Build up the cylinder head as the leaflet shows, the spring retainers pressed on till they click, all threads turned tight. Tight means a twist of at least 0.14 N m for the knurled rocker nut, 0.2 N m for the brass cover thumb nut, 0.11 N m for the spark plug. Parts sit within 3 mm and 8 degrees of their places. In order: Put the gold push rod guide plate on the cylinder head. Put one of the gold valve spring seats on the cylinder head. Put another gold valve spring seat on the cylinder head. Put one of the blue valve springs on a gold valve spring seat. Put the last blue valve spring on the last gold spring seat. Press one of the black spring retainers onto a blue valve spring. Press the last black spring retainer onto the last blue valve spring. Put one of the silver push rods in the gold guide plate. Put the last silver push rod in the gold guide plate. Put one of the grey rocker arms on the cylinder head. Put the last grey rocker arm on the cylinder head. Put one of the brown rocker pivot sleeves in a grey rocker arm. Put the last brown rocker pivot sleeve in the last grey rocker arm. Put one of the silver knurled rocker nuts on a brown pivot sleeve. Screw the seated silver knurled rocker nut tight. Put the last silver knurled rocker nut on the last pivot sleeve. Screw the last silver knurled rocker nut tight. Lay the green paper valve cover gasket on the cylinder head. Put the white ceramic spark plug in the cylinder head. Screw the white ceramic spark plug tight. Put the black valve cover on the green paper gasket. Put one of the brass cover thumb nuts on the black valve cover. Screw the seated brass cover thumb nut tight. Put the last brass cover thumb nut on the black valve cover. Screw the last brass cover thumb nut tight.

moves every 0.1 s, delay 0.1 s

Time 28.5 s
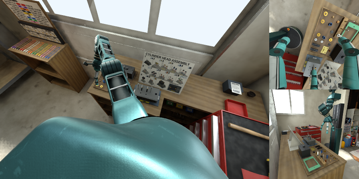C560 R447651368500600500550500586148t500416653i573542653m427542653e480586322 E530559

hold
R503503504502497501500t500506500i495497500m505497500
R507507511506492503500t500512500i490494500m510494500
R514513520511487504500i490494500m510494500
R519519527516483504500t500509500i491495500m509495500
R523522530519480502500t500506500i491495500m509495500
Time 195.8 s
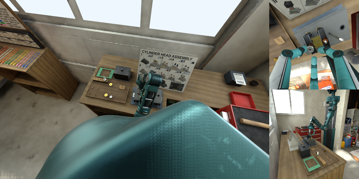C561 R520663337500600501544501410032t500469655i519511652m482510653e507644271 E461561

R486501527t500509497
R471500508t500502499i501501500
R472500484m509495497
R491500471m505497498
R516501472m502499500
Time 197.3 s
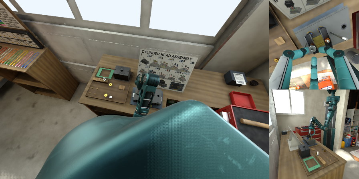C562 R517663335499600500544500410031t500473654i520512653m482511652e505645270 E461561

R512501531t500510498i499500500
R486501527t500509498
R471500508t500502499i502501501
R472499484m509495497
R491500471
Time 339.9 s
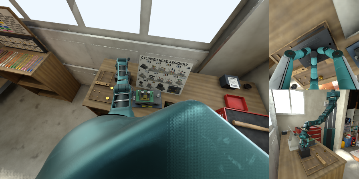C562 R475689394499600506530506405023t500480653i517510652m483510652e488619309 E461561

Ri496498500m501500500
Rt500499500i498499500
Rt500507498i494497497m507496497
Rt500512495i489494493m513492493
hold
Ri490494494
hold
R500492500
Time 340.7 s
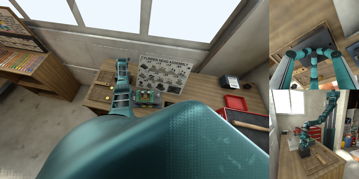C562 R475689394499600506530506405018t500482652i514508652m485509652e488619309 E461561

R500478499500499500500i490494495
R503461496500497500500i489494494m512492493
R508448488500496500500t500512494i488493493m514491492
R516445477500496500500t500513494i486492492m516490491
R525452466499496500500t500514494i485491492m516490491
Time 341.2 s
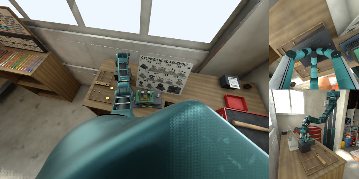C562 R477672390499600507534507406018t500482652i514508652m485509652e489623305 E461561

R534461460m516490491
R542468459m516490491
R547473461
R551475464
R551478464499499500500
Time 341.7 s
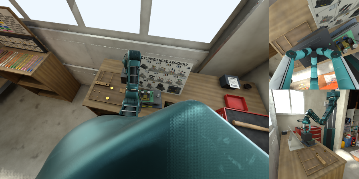C562 R497654371499600507537507407018t500482653i514508652m485509652e498632295 E461561

R549483460499497500500
R545487456499495500500
R540491453499494499500
R532495456499494499500
R522498465499496500500
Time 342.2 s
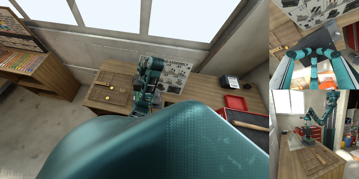C562 R520647348499600507543507410018t500482653i514508652m485509652e510636286 E461561

R512499479
R505500491
Rt500514493m516489491
Rm516489491
Rm516489491
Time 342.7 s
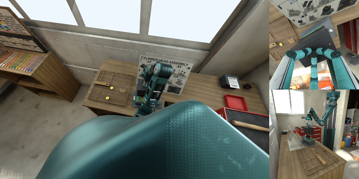C562 R525647341498600506546506411018t500482653i514508652m485509652e514638281 E461561

Rm516489491
Rm516489491
Rm516489491
Rm516489491
R500502500m516489491
R501507500500499501500m516489490
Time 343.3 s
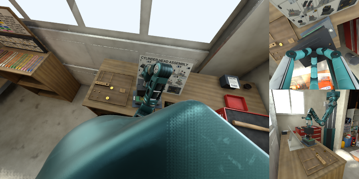C562 R525647341498600506545506411018t500482653i514508652m485509652e514638281 E461561

R501512500499499502500m516489490
R501513500m516489490
R500516500m516489491
R500521499m516489491
R499525499m516489491
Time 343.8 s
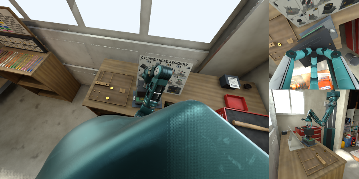C562 R525653341496600505546506411018t500482653i514508652m485509652e513640278 E461561

R499525499m516489490
R500525500m516489490
R500526499m516489490
R500523499m516489491
R500518499m516489491
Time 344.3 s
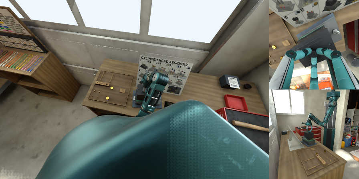C562 R525667341496600505546506412018t500482652i514508652m485509652e509643272 E461561

R500510500m516489491
R500504500m516488490
R500500500501500500500m516488490
Rm516488490
Rm516488490
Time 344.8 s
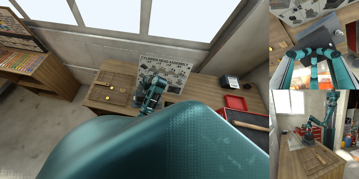C562 R525673341496600505546506412018t500483652i514508652m485509652e508644269 E461561

Rm516488490
Rm516488490
Rm516488490
Rm516488490
Rm516488490
R500500500t500507497i493496496m508494496
Rt500499500i499500500m501500500
Ri501500500m499500500
Rt500499500i501501500m499501500
Rt500499500i502501500m498501500
Rt500498499i502501499m498501499
Rt500494499i505503499m495503499
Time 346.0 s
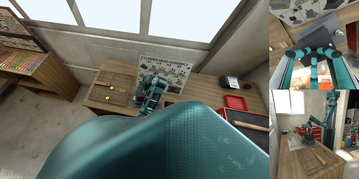C562 R525673341496600506546507412023t500480653i516509652m482510653e508644269 E461561

Ri505503500
Rt500496500m497502500
hold
R499495500
R499486500
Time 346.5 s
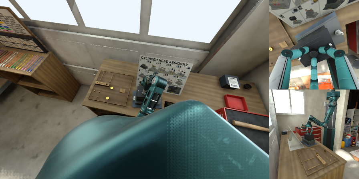C562 R525673341496600506546507412034t500474652i521512652m478513652e508644269 E461561

R490481504
R476485509499499500500
R460491515
R449495520499498499500
R443499522499498499500
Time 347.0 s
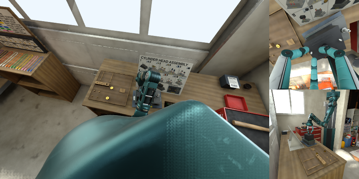C562 R513666346497600505547506412034t500474652i521512652m478513652e506643273 E461561

R442506521499500499500
R443515519499502500500
R447525517499503500500
R450532515499503500500
R451535515500502499500
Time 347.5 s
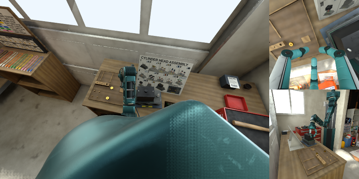C562 R484673356499600502546502411034t500474652i521512652m478513652e495642279 E461561

R451535516500501499500
R451533518500499500500
R452533518500497500500
R454534518500497500500
R464532514
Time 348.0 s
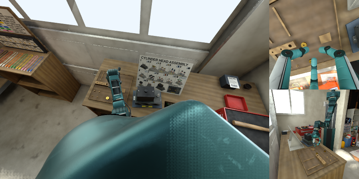C562 R458691365500600500547500412034t500474652i521512652m478513652e485638285 E461561

R478527509
R491519504501501501500
R498509501
hold
R501500500
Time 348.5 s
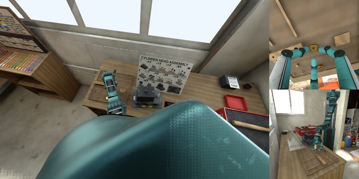C562 R450701368500600500547500412034t500474652i521512652m478513652e479634291 E461561

hold
hold
hold
hold
R500508500500496499500i499500500m501500500
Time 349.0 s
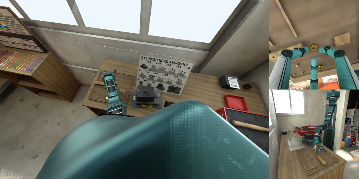C562 R450701368500600500547500412034t500474652i521512652m478513652e479634290 E461561

R499516500499493499500t500507497i491495496m509495496
R499519501499494500500t500502500i499499500m501499500
R500518501t500506498i493496497m507496497
R500512500t500513495i484491492m516491492
Rt500500501i499500500m501500500
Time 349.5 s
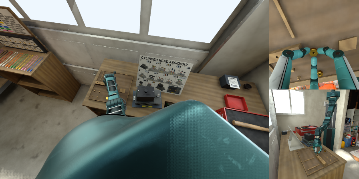C562 R450709368500600499553499415023t500479651i516509650m483510650e479631294 E461561

R500501499t500504499i495497498m506497498
Rt500508497i490494495m511494495
Rt500507497i492495496m509495496
Rt500504498i495497498m505497498
Rt500501499i498499499m503498499
Rt500500499i499500500m501499500
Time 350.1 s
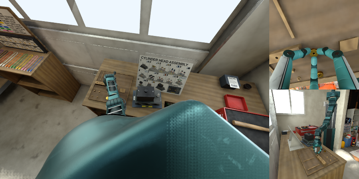C562 R449709368500600499553499415021t500480651i515509650m484509650e478631294 E461561

Rt500499500i500500501m500500501
R500499499t500501500i498499500m502499500
R500496499t500505499i494497498m505497498
R500497499i494496497m506496497
Ri495497498
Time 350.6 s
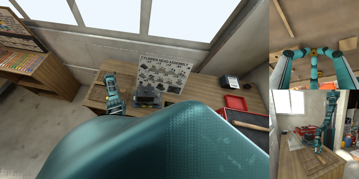C562 R450708368500600499553499415022t500479651i516509651m484509651e479632293 E461561

Rt500502500i497498499m503498499
Rt500501500i499499500m502499499
Rm500500501
Ri501500500m499501501
Ri501500500m498501501
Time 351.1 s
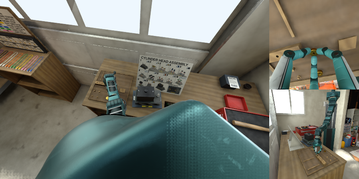C562 R449708368500600499553499415019t500480651i515508651m486508651e479632293 E461561

R500501501t500499501i501501501
Rt500498501i503502501m497502501
hold
Rt500498500i504502501m496502501
Rt500498500
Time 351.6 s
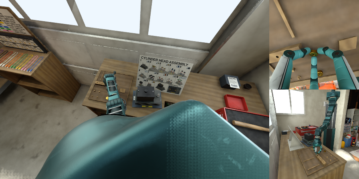C562 R450708368500600499553499415024t500479652i517510652m483510652e479632293 E461561

hold
hold
Rt500498500i502501500m499501500
Rt500496500i503502500m497502500
Ri503502500
hold
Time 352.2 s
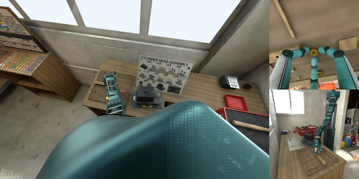C562 R449708368500600499553499415033t500475652i521512652m479512652e479632293 E461561

hold
R500500499500503500500
R500500498501508500500
R500500498501508500500
hold
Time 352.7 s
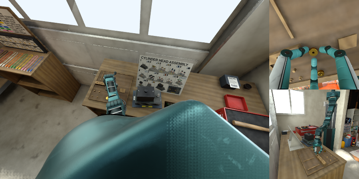C562 R450708368500600500547500412036t500473652i523513652m477513652e479632292 E461561

hold
hold
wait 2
R500500499
hold
hold
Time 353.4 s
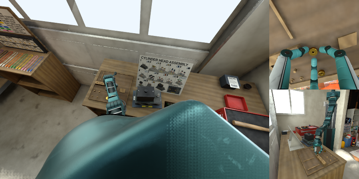C562 R450708367500600500546500411036t500473652i523513652m477513652e478633292 E461561

R500499500
hold
R500500500
R500502500
R500503500
R500503500
R500502500
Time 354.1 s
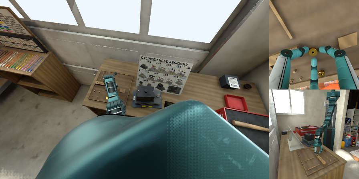C562 R450709367500600500546500411036t500473652i523513652m477513652e478633292 E461561

R500501500
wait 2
Rt500503500i497498500m503498500
Rt500504500i496497500m504498500
Rt500504500
Rt500504500i495497500m504498500
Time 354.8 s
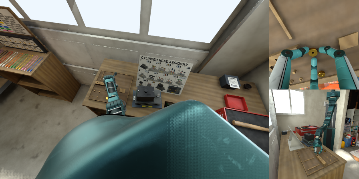C562 R450709367500600500546500411032t500475652i521512653m479512652e478633292 E461561

Rt500504500i495497500m504498500
Rt500504500m504498500
Rt500499500i500500499m504498500
Rt500501500i498499499m501500500
Rt500504498i493496497m505497497
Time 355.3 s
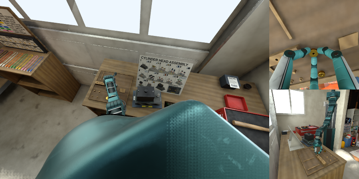C562 R450709367500600500546500411023t500479653i517510653m483510653e478633292 E461561

Rt500506498
R501497500t500505498i494496498
R502486500500498500500
R506475497500495500500m504498499
R517465491500492500500
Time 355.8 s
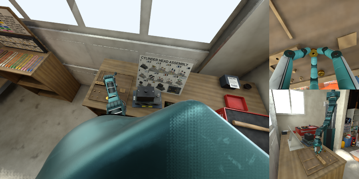C562 R450707367500600500547500412022t500479652i516509653m484509652e479633291 E461561

R528462484500489500500i494496497m504497498
R537462480499489500500t500505498i494496497m505497497
R541464478499489500500t500506498i493495496m506496497
R543464478499490500500
R544465478499491500500
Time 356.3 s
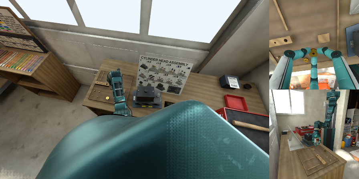C562 R462690361500600501560500420022t500479652i516509653m484509652e488641281 E461561

R545466479499491500500
R547470480499491500500
R551475481499491499500
R553481482498491499500
R553487484498490500500
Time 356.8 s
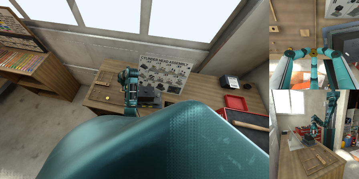C562 R489672348500600501574501432021t500479652i516509652m484509652e498643276 E461561

R549491486499490500500
R538495490499491500500
R524498494499493499500i494495497m505496497
R511499497i495496498m504496498
Rt500504498i496496498m503497498
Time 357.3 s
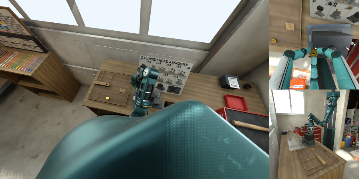C562 R510667342500600500584500445021t500479652i516509652m484509652e506642277 E461561

Ri496496498m503497499
Ri496496498m503497499
R500500500i496496498m503497499
Ri496496497m503497498
Ri496496498m503497498
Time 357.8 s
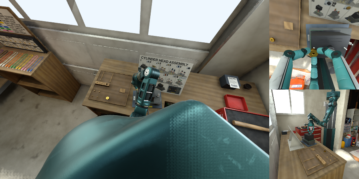C562 R511667341500600500584500446022t500479652i516509653m484509652e507642278 E461561

Ri496496498m503497498
R500502500i496496498m503497498
R500506501i496496498m503497499
R500510501i496496498m503497499
R500510500i496496498m503497499
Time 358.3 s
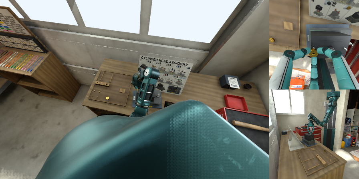C562 R511668342500600500584500446022t500479652i516509653m484509652e507642277 E461561

R500508500i496496498m503497498
Ri496496498m503497498
Ri496496498m503497498
R500501500i496496498m503497499
Ri495496498m503497499
Rt500505498i495495497m504496498
Ri495495497m505496497
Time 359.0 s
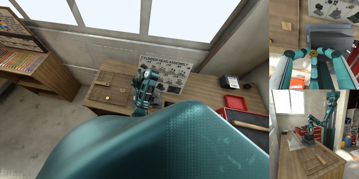C562 R511672342500600500584500446022t500480652i516509653m484509652e506642276 E461561

Ri494494497m505495497
Ri496496498m503497498
Rt500503499i497497499m502498499
Rt500501500i499499500m500499500
Rt500499500i501500500m499500500
Rt500498500i501501500m499501500
Rt500498500i502501500m498501500
Rt500497500i502501500m498501500
Ri502501500m498501500
Rt500499500i503502500m497502500
hold
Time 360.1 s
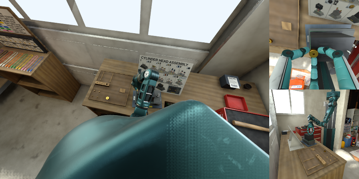C562 R511672342500600500584500446029t500476652i519511653m481511652e506642276 E461561

hold
R496500502
R486500508
R481500506500500501500t500499500
R491500486
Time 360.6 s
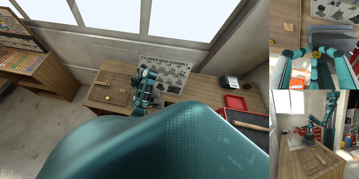C562 R507672344500600500584500446032t500476652i521512653m479512652e505642277 E461561

R507500472
R526501478i495497498
R532501498i491495497
R518500523500500500500
R501500536t500508498i499499499
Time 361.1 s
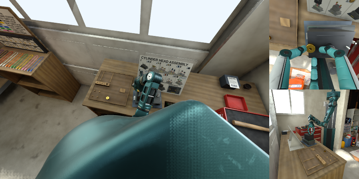C561 R515672340498600500585501447039t500465655i521512652m479512652e508643275 E461561

R480501523t500511497i501500500
R470501499t500504499
R479500476t500501500m509495498
R500499466t500499501m508495498
R523500478m502499500
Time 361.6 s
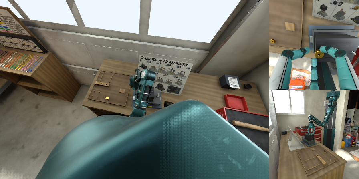C562 R507672340500600501584500446038t500476652i528516654m478513653e504643275 E461561

R532501500i491495498
R521500526
R502501537t500506498i499499500
R479501523t500511497
R468500498t500503499
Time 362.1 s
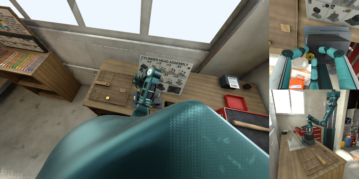C562 R514672346500600499584500446037t500474653i521512652m474515654e508641279 E461561

R477500475m509495498
R499501466t500499500m508495497
R524501478m502499499
R533501501i490494497
R520500526
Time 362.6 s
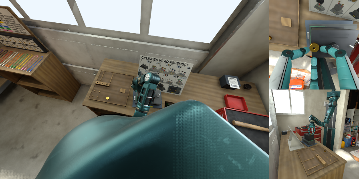C561 R513672337499600500584501446035t500473653i524514653m480512652e506644272 E461561

R502500537i499499499
R479501522t500511497i501500500
R468500498t500503499
R477500475m508495498
R499500467t500499501m508496498
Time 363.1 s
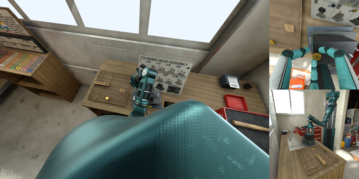C562 R506672343499600500584500446034t500476652i521512652m476514653e504642278 E461561

R524501478m502499500
R533502500i490494498
R520500526i495497499
R501500537t500507498i499499500
R480501523t500511497
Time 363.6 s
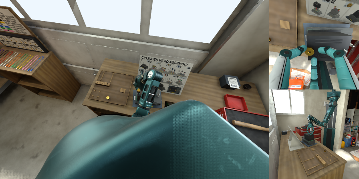C561 R515672344499600500584501446035t500470654i520512652m479512653e509642277 E461561

R469501498t500503498
R477501476t500500499m508495498
R499500467t500499500m508496497
R523501478m502499499
R532501500i491495498
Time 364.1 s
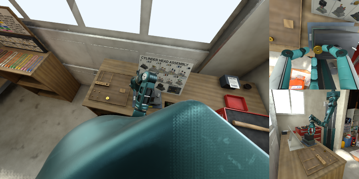C562 R510672337500600500584500446037t500476652i528516654m479512652e505644272 E461561

R520500526
R505500535
R493501514t500510497i501500500
R487500491t500503499
R488500486
